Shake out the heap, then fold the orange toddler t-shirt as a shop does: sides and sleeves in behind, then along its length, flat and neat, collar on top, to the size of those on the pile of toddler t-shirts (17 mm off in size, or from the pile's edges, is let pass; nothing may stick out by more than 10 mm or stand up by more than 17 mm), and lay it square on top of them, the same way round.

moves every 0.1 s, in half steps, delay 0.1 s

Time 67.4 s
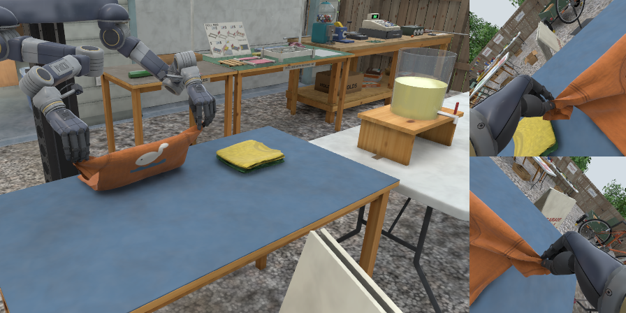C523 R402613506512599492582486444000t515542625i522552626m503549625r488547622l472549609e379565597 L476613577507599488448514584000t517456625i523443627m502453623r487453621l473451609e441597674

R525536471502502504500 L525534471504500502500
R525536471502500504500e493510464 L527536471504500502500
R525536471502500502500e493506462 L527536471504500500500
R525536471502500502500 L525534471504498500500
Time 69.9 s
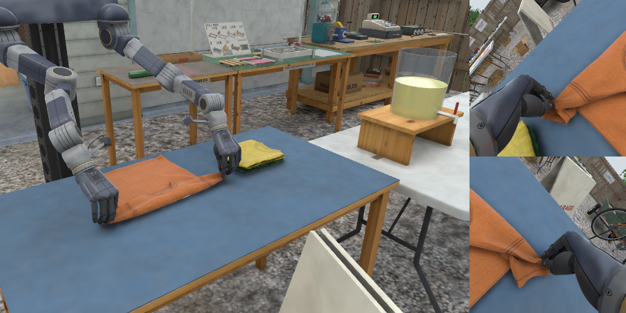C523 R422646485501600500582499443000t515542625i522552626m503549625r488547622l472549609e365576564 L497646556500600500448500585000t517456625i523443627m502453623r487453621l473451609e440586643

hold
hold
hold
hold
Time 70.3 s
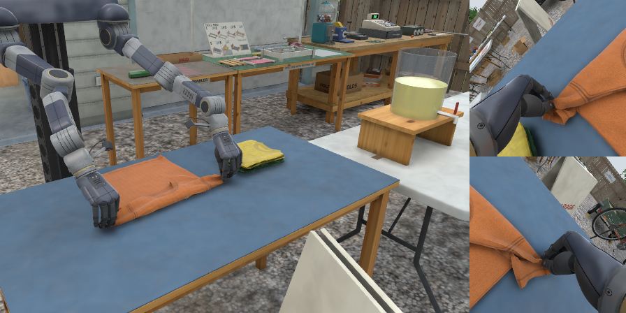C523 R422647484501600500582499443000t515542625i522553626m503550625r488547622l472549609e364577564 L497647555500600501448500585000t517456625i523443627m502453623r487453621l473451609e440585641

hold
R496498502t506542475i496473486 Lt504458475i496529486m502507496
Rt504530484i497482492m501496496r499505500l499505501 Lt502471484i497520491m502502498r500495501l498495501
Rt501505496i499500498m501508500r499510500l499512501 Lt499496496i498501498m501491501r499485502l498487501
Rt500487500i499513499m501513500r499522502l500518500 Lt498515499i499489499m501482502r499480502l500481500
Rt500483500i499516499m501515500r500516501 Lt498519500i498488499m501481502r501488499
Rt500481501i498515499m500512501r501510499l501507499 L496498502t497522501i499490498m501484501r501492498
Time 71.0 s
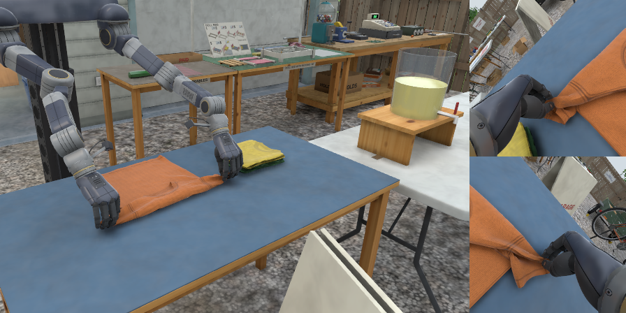C523 R422647484501600500582499443006t515538623i522559625m504559625r487562623l472563610e364577564 L497647556500600501448499585007t516461623i521437626m503441624r487437623l472436609e440585641

Rt500491501i499506500m500506501l501505500 Lt499510501i499497499m501494501l500496500
Rt500498500i500499500 L496498502t500502500m500499500r500497500l500498500
Rr500501500 Lt500498500i500502500m500502500
Rt500502500
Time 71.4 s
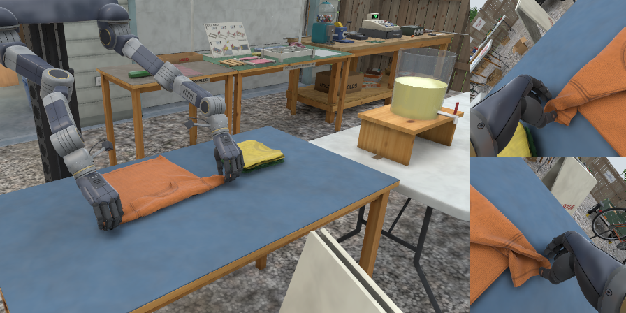C523 R422647484500600500582499443027t515525624i521568625m504568626r488567621l473570610e364577564 L497647555500600501448499585028t515475624i520432625m504431625r488432622l472430609e439585641

Lt500499500
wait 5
R498498504
hold
hold
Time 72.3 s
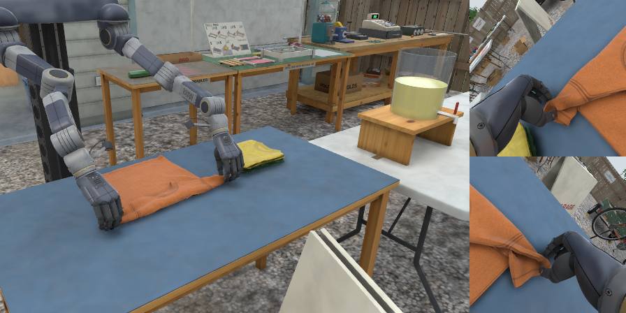C523 R422647484501600500582499443026t515526624i521567625m504568626r488568622l473570610e364577564 L497647555500600501448499585027t515474624i521433625m504432625r488432622l472430609e439585641

hold
R496486502498500498500t500499500i500501500m500501500r500501500l500501500 L498484504498500498500t500501500i500499500m500499500r500499500l500499500
R496470502498500496500t500497500i500503500m500503500r500503500l500503500 L498470504494500498500t500503500i500497500m500497500r500497500l500497500
R496456504496500492500e517482520 L498458506492500496500
R494450504492498490500t500497500i500503500r500503500l500503500e523474525 L496450506490500494500t500503500i500497500r500497500l500497500
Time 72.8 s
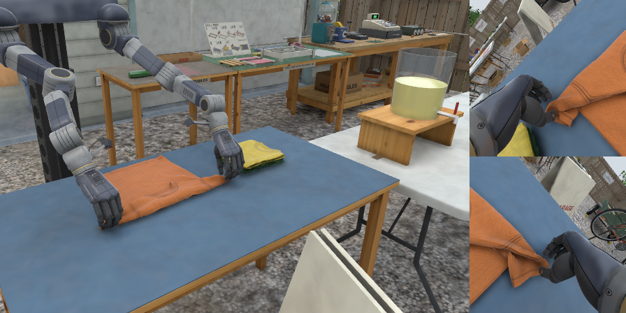C523 R422643484503600498582497443029t515525624i521569625m504569626r488570622l473572610e367575567 L498643556501600498448502585030t515476624i521431625m504430625r488430622l472428609e441586645

R494448508492490488500e517480522 L490448506486508494500m500499500
R492452514492484486500t500498500i500502500m500502500r500502500l500502500e516482518 L484452508484516494500t500502500i500498500m500498500r500498500l500498500
R489454524492482486500 L476454509484520494500
R491456534494480486500t500498500i500502500m500502500r500502500l500502500 L464458511484520494500t500502500i500498500m500498500r500498500l500498500e501522542
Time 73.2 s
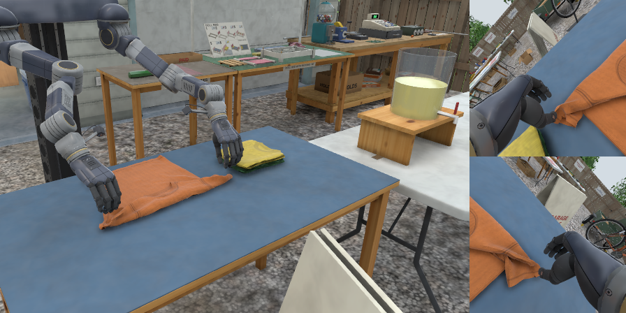C523 R421633486513599493586485450034t515522624i521571625m504572626r488572622l473574610e372570574 L496633556506599487455514588035t515478624i521428625m504428625r488428622l472426609e442591655

R489460544492480484500 L454458511484518494500e497522544
R487464552492482484500t500498500i500502500m500502500 L446462513484518494500m500498500r500498500l500498500
R487470558494482486500r500501500 L442468515486518496500t501501500m500499500r500499500
R489476556494482488500t500498500l500501500 L444476515488518496500i500499500m500499500r500499500
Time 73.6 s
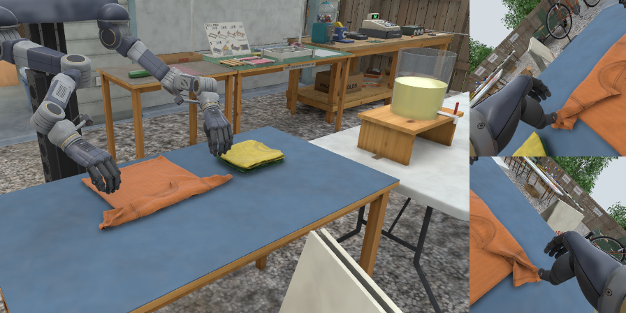C523 R420624496526596490589472464038t515521624i521573625m504574626r488574622l473576610e376568583 L485624558508596474469527591038t514479624i521427625m504426625r488426622l472424609e440597665

R491484544496488490500 L454484509490514496500
R493490530498492494500 L466490505492508498500t500501500
R494496514 L482494504
hold
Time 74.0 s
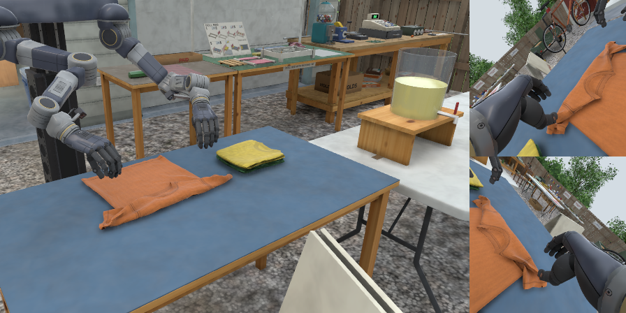C523 R418621505533594490590465473040t515519624i521574625m504574626r488575622l473577610e377568588 L477621560508594467478534591039t515480624i521426625m504426625r488425622l472423609e437602669

R498500500
hold
hold
hold
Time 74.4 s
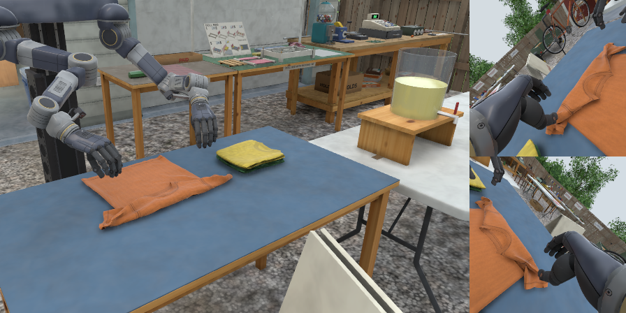C523 R418621505533594490590466473040t515519624i521574625m504574626r488575622l472577610e377568588 L477621560508594467478534591040t515481624i521426625m504426625r488425622l472423609e437602669

hold
R498500500
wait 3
L496498502
R496498502 L494498502 B501500500
R494498506 L494498504 B503500500
R492498508 L492500508 B505500500
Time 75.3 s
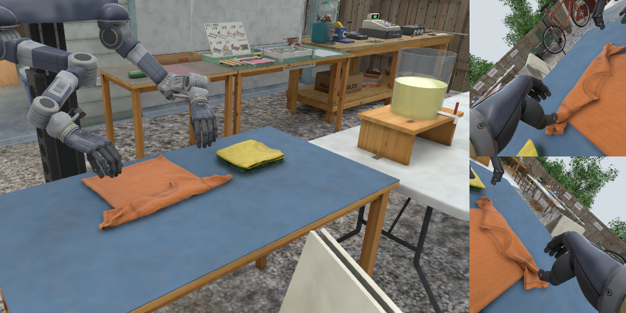C523 R418621505533594490590466473040t515519624i521574625m504574626r488575622l472577610e377568588 L477620560508594467478534591040t515481624i521426625m504426625r488425622l472423609e438602669

R490500508 L490500510 B506500500
R488500510e502496504 L488500510 B507500500
R486500514e502496504 L486498512 B508500500
R486498516e502500510 L486498516 B509500500
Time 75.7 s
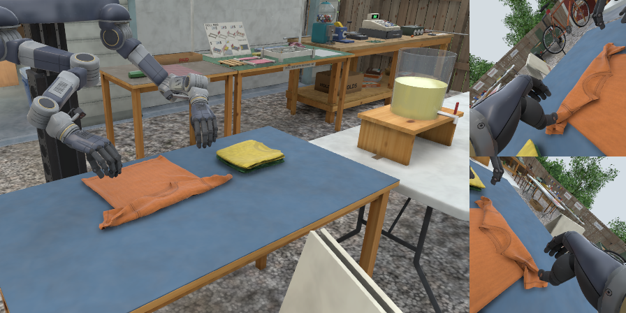C523 R418621505533594490590465473040t515519624i521574625m504574626r488575622l472577610e380568588 L477621560508594467478534591040t515481624i521426625m504426625r488425622l472423609e438604669

R484498516e502502510 L484498518 B510500500
R482498518e502502512 L482498518 B511500500
R481498520e502500514 L480498517 B513500500
R479500519 L479500519 B514500500
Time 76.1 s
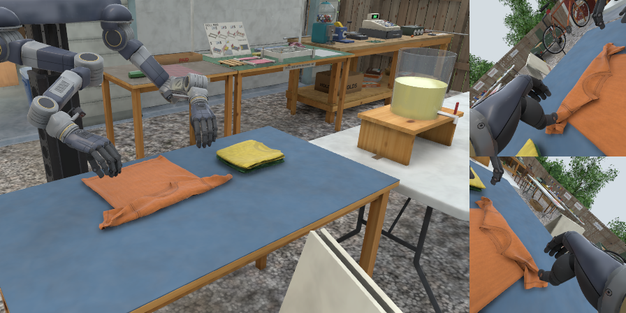C523 R418621505533594490590465473040t515519624i521574625m504574626r488575622l472577610e384568588 L476620560508594467478534591040t515481624i521426625m504426625r488425622l472423609e439606669

R479500521 L479500521 B514500500
R477500523 L477500521 B515500500
R475498523 L475496523e492508518 B515500500
R477498523 L475498523 B516500500
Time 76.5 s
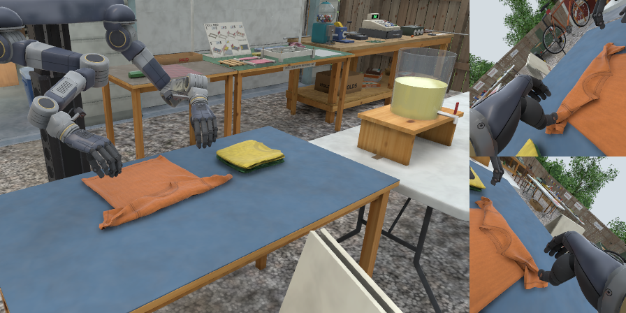C523 R418621505533594490590465473040t515519624i521574625m504574626r488575622l472577610e388569587 L476621560508594467478534591040t515481624i521426625m504426625r488425622l472423609e440609668

R475500523e502498514 L475500525 B516500500
R475500525 L475500525 B516500500
R475498523 L475498523 B516500500
R475498525 L473498523 B517500500
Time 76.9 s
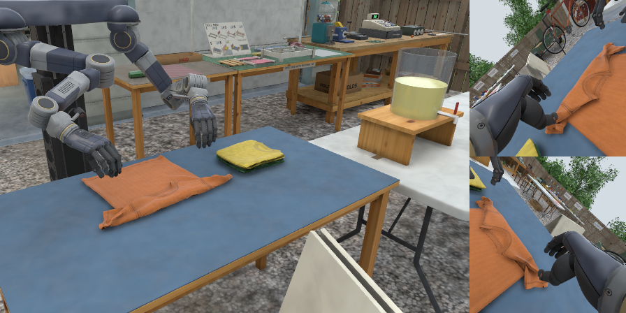C523 R418621505533594490590465473040t515519624i521574625m504574626r488575622l472577610e393569586 L476621560508594467478534591040t515481624i521426625m504426625r488425622l472423609e440613667

R475500523 L475498523 B517500500
R475500523 L477500523 B516500500
R475500523e500498512 L477500523 B515500500
R477500523e500496510 L477498523 B515500500
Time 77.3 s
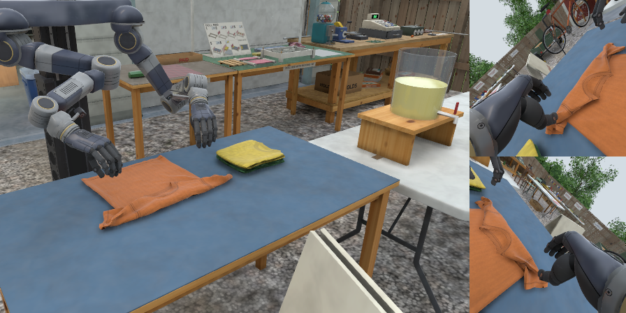C523 R418621505533594490590465473040t515519624i521574625m504574626r488575622l472577610e398570585 L477621560508594467478534591040t515481624i521426625m504426625r488425622l472423609e440616665

R479498521e500500510 L477498521 B514500500
R479500519e500502510 L479498519 B513500501
R480498517 L479498519 B513500501
R482498518 L482498518 B512500500
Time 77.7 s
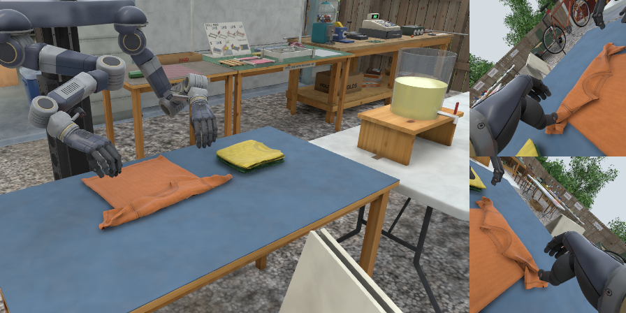C523 R418621505533594490590465473040t515519624i521574625m504574626r488575622l472577610e402570583 L477621561508594467477534591040t515481624i521426625m504426625r488425622l472423609e438619662

R484500516 L484500516 B511500500
R484500514 L484500516 B510500500
R486498514 L486498514 B508500500
R488498512 L488498510 B507500500
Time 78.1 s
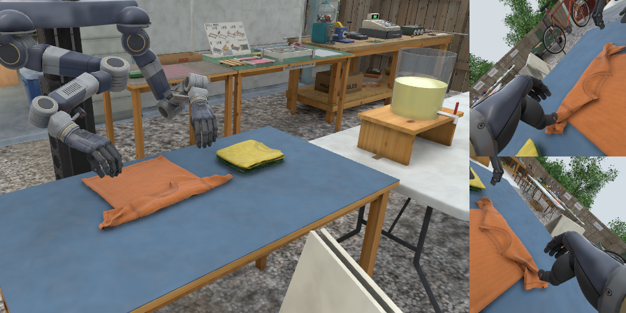C523 R418621505533594490590466473040t515519624i521574625m504574626r488575622l472577610e405570582 L477621560508594467477534591040t515481624i521426625m504426625r488425622l472423609e437621660

R490500510 L490498508 B506500500
R492500506 L492498508 B505500500
R494500504 L494500504
L494498502 B501500500
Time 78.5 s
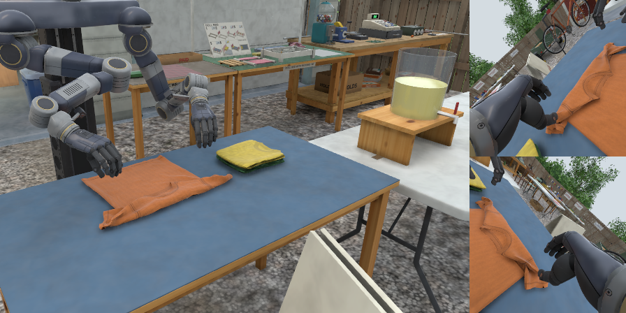C523 R419621505533594490590466473040t515519624i521574625m504574626r488575622l472577610e406571581 L477621560508594467477534591040t515481624i521426625m504426625r488425622l472423609e436622659

hold
hold
R498498500
hold
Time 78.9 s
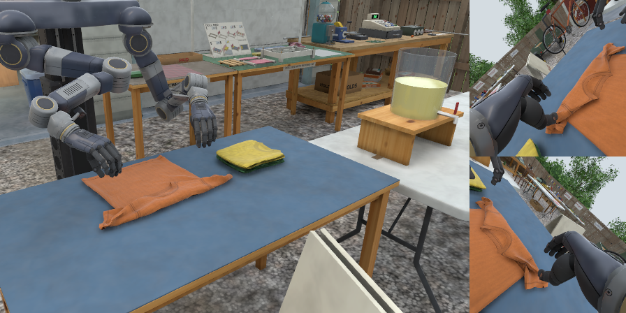C523 R418621505533594490590466473040t515519624i521574625m504574626r488575622l472577610e406571581 L476621560508594467477534591040t515481624i521426625m504426625r488425622l472423609e436622659

hold
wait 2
Lt500503501i500496501m500498500r500501500
Lt500512502i501487502m500491501r500511496l501505500
Lt500522501i502476501m501480502r501527480l504520492
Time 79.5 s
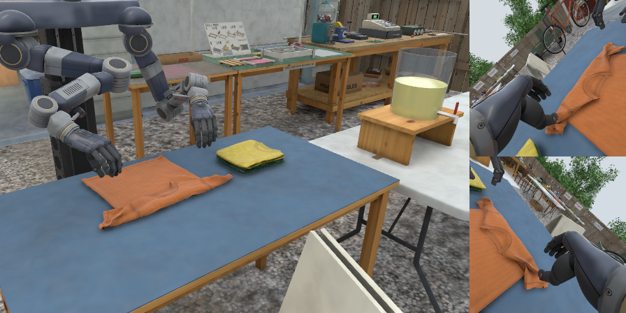C523 R418621505533594490590466473040t515519624i521574625m504574626r488575622l472577610e406571581 L477621560508594467477534591054t515488626i521417627m504420626r488432619l473426609e436622659

Lt500526498i503475498m502473500r502532459l507537472
Lt500520497i502485498m502477499r502520454l505531457
Li501491498r501508469l502515461
Lr501501488l501502481
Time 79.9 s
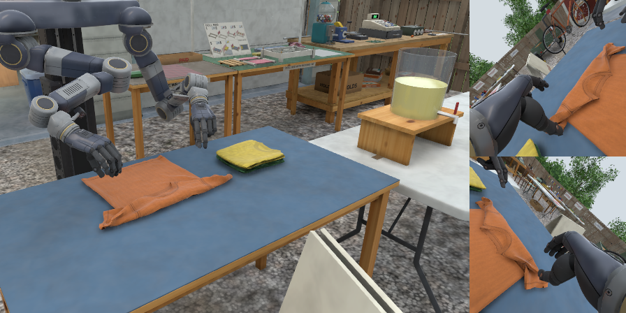C523 R418621505533594490590466473040t515519624i521574625m504574626r488575622l472577610e406571581 L477621560508594467477534591096t515512623i524395625m506394626r490460571l478462564e436622659

Lr500500497
Lr500500498l501500498
Rt500497501i500504501m500501500 Lr500500498
Rt500488502i501514502m500509501r500490496l501495499 Lr500500498
Rt500478501i502523501m501520501r501473480l504478491 Lr500500498l500500498
Rt501474498i502523499m502527500r502468459l506465474 Lr500500498
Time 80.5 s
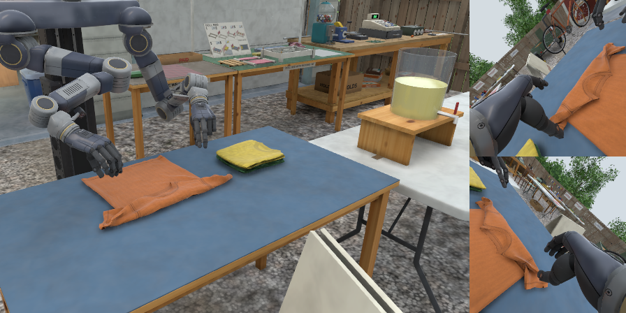C523 R418621505533594490590466473063t514507626i522588628m504583627r488562616l474568608e406571581 L477621560508594467477534591096t515512623i524394624m506394626r490460568l479461561e436622659

Rt501480497i502518497m502523499r502479454l505470458
Rm501513498r501492469l502485462
Rr501498488l501497479
Ri500502499r500500497
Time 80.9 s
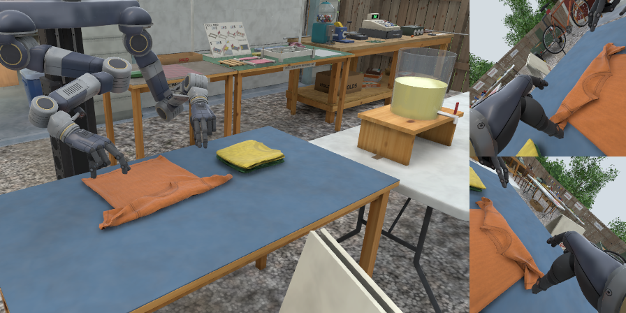C523 R418621505533594490590466473096t515489623i524604625m506605626r490540571l479538565e406571581 L477621560508594467477534591096t515512623i524394624m506394626r490460567l479461560e436622659

Rr500500498l501500498
Rr500500498l500500498
Ri500503499r500500498
Rr500500498l500500498
Rr500500498
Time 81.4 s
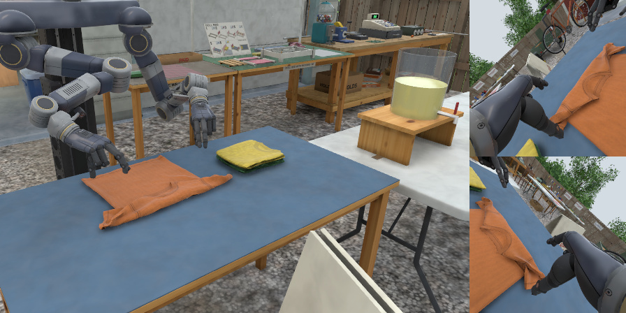C523 R418621505533594490590466473096t515488623i524603625m506606625r490540568l479538561e406571581 L477621560508594467477534591096t515512623i524394624m506394626r490460567l479461560e436622659

hold
Rl500501499
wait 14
Re490532508
Re478564515
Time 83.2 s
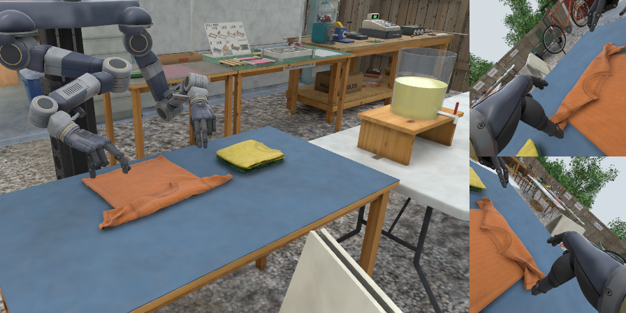C523 R418621505533594490590466473096t515488623i524605625m506606625r490540566l479539559e405574582 L477621560508594467477534591096t515512623i524394624m506394626r490460567l479461560e436622659

Re468580517
Re462582513
Re456580509
Re452576505
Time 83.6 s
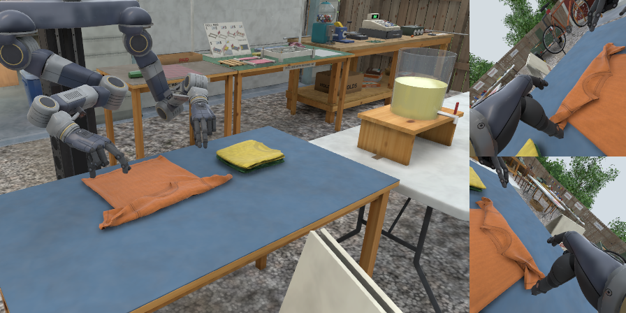C523 R418621505533594490590466473096t515488623i524605625m506606625r490540566l479539559e397591585 L477621560508594467477534591096t515512623i524394624m506394626r490460567l479461560e436622659

Re448572499
Re444570495
Re440566490
Re436560486
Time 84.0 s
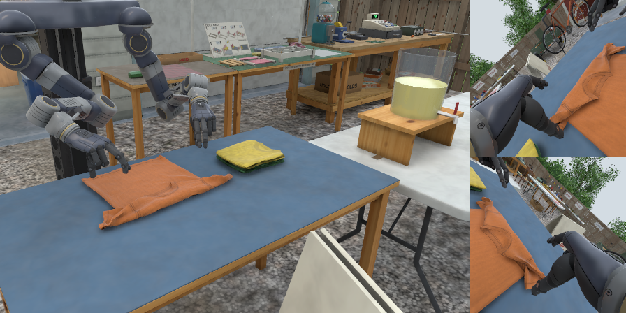C523 R418621505533594490590466473096t515488623i524605625m506606625r490540566l479539559e385607584 L477621560508594467477534591096t515512623i524394624m506394626r490460567l479461560e436622659

Re434554482
R498498500e434550480
Re437544476
Re439536476
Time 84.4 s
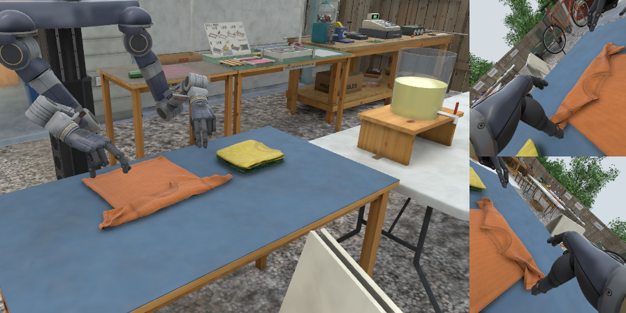C523 R418621505533594490590466473096t515488623i524605625m506606625r490540566l479539559e370618580 L476621560508594467477534591096t515512623i524394624m506394626r490460567l479461560e436622659

R498500500e458522483
hold
hold
hold
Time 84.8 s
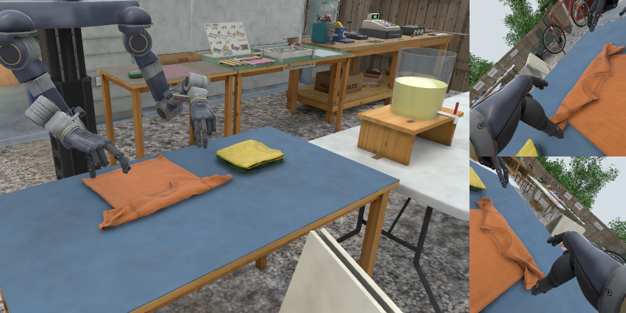C523 R418621505533594491590466473096t515488623i524605625m506606625r490540566l479539559e365621578 L476621560508594467477534591096t515512623i524394624m506394626r490460567l479461560e436622659

R500502504500500498500t500501500i500499500m500499500 L496502500498500500500t500499501i500502501m500502500
R504504508500500496500t500505501i500497501m500495500 L492504496496500500500t500496501i500505501m500504499
R508508510498498494500t500509503m500497501r500501499 L490508494494500500500t500492502m500502500r500500499
R510512512498498492500t499506501m500497500r500501500 L488512494494500500500t500482504i500507502m500505501r500500497l500499498
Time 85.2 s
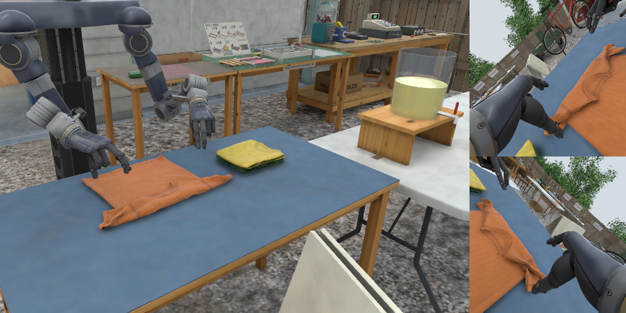C523 R420622506535593490589463474095t516492624i524601626m506603625r490540566l479539559e362622579 L475622559508593464478537590095t515509624i523401626m506397625r490460566l479461560e433623658

R514514514500498492500i500499499m500495500 L488514492492500500500t500496500i500500499m500505500r500500499l500499500
R514514514500498492500t500503500i500498500m500496500 L488514492492500500500t500500499i500498498r500500501
R512514514500500492500t500504500i500499499m500495500 L488516492492500500500i500496498m500504499l500500501
R512514512500500490500t500504500i500498499m500495500 L488516492490500500500t500498499i501500498m500505500r500500501
